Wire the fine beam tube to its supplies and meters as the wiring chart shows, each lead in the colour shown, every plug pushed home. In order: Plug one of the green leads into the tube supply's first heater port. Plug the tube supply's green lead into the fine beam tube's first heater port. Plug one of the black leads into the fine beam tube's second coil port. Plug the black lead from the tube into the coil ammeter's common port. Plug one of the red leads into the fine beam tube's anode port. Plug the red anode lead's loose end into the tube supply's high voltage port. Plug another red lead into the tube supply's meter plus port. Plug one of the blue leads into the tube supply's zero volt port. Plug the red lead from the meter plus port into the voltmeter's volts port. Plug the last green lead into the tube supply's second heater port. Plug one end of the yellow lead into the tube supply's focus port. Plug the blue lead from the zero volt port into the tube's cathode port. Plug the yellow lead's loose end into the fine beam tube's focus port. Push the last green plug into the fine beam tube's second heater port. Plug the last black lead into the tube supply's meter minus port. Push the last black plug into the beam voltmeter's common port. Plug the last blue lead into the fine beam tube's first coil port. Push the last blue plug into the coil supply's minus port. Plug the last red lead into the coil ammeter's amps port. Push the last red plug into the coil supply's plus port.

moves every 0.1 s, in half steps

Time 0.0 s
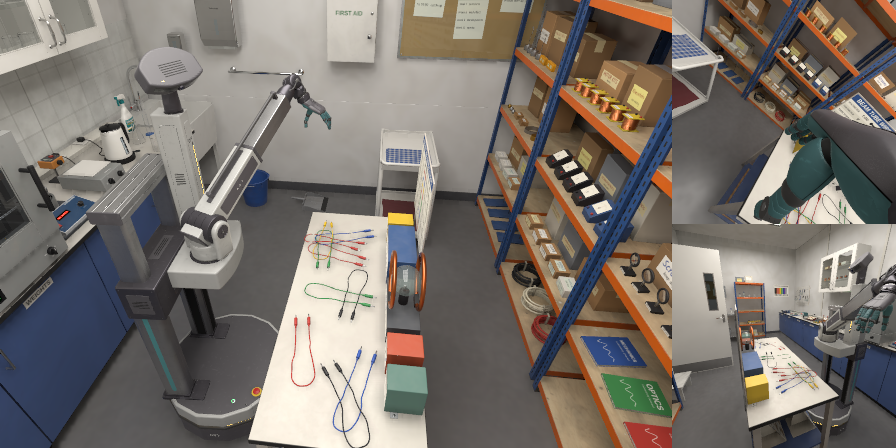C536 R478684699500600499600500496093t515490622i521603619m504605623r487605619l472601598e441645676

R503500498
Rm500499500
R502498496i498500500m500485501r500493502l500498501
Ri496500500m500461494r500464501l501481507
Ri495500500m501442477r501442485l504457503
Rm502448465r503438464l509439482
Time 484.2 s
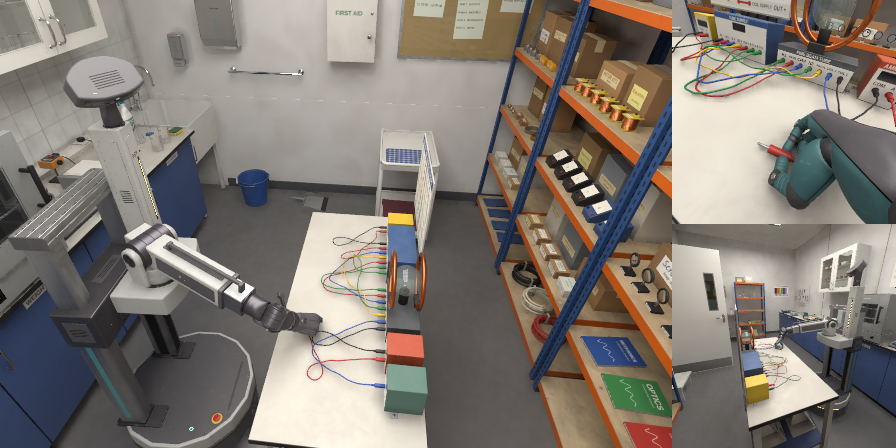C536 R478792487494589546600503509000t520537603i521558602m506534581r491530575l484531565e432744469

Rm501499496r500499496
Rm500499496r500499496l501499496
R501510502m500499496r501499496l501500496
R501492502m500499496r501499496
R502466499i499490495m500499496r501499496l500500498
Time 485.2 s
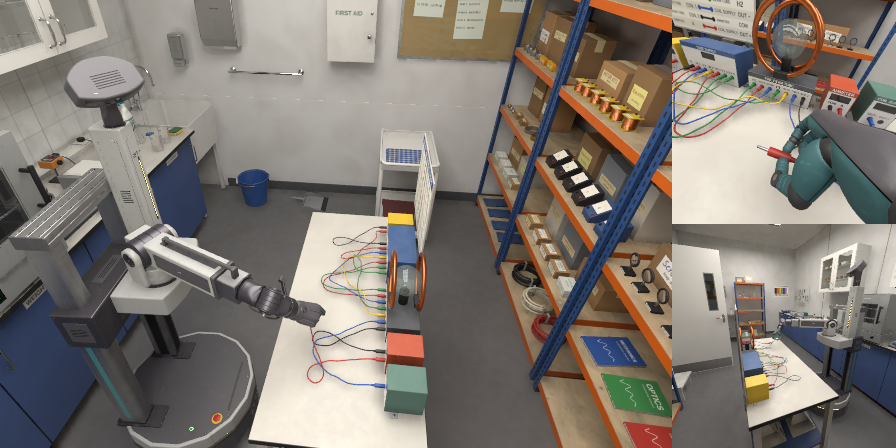C536 R482765475502588548599505488000t518537604i519558604m507532570r492528566l484531557e432724464

R537438398506554506500t501508495i502492495r500500497
R540446391509558506500t501509494i502491494
R539448390509560506500t501510494i502490494
R540452391508560505500
R541458393508560505500
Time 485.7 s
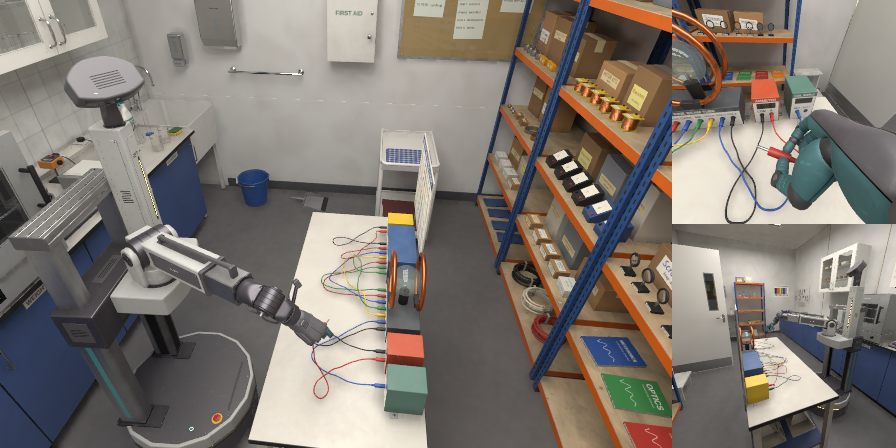C536 R492752448521585549581513443000t518537604i519557603m507533570r492528565l484531556e437710451

R543476401508560505500
R544498410506560506500
R547524422506560506500
R549548435506558506500
R551572446505558508500
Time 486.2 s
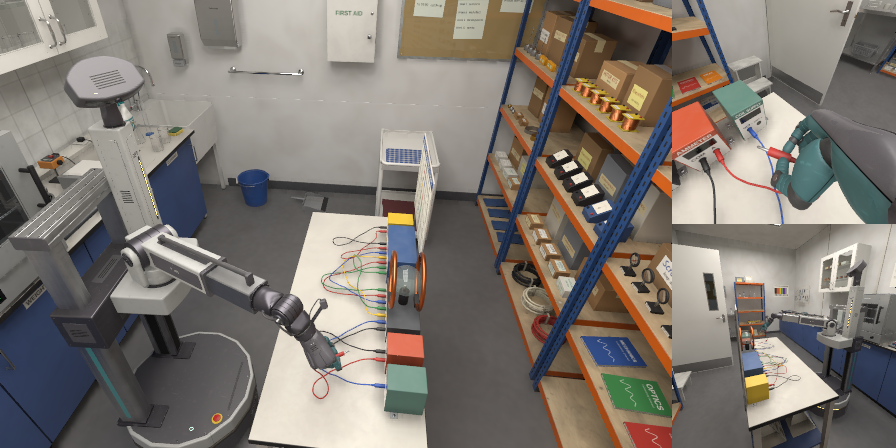C536 R506756424542583537534524409000t518537604i519557603m507533570r492528565l484531556e450710443

R554586454506556510500
R552592459508554509500
R548588464507548507500
R542578473505534504500
R537566483502520503500
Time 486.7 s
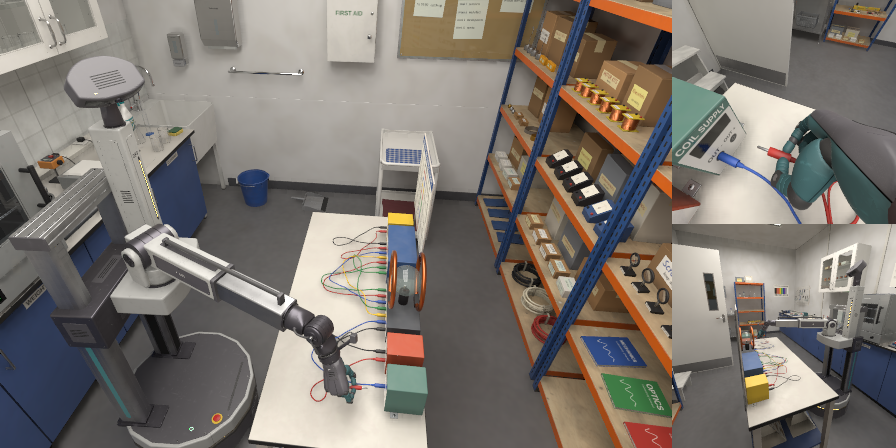C536 R519779414549584524493531405000t518537604i519557603m507533570r492528565l484531556e470727441

R531546492499510503500
R524524497
R513510499t501508495i501492496
Rt501505497i501495498
Rt501504497i501496498l500500501
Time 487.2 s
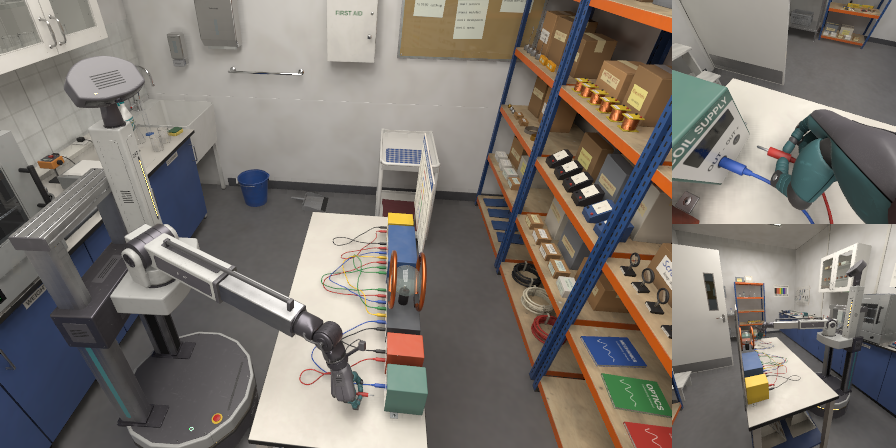C536 R523784413549584522490531405000t518536604i519558604m507533570r492528565l484531556e476733441

Rr499501498
Rt500504497m500500501l500500502
hold
hold
R509500499
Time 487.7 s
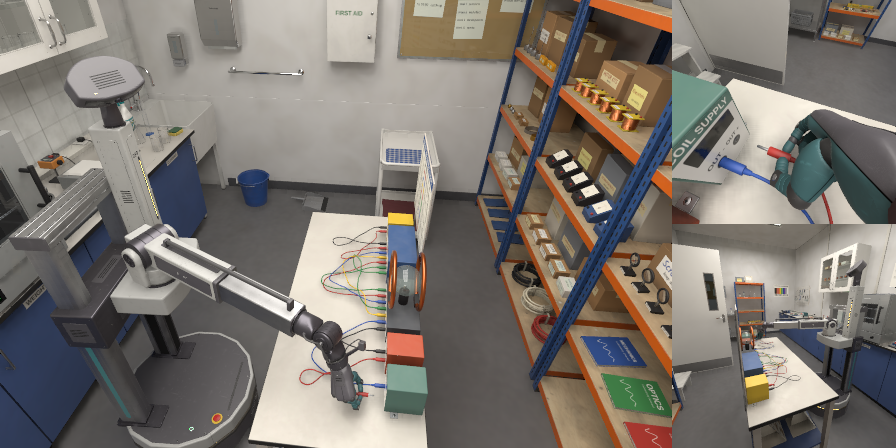C536 R523784413549584522490531405000t518536604i519558604m507533571r492529565l483531557e476733441

R516500499
R522500500501500497500
R522500500
R521500499
R519500500499498498500
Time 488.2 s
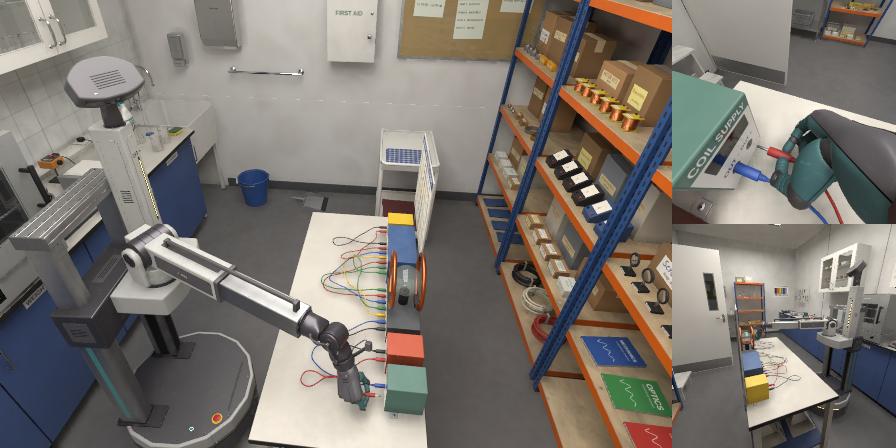C536 R529784412550583523491531405000t518536604i519558604m507533571r492529565l483531557e481733440

R519500500
R516500499
R513498499
R511498498
hold
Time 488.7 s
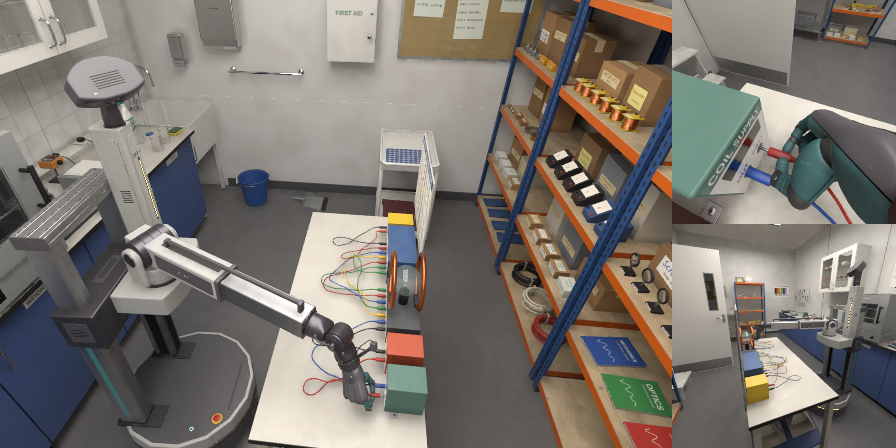C536 R532783412551583523492531405000t518537604i519558604m507533571r492529565l483531557e484733440

R503500501
hold
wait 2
R503500501t500507497i501491495m500500502r500501499l501500502
R506500498t501511494i503488492m500500501
R512500500r500500498
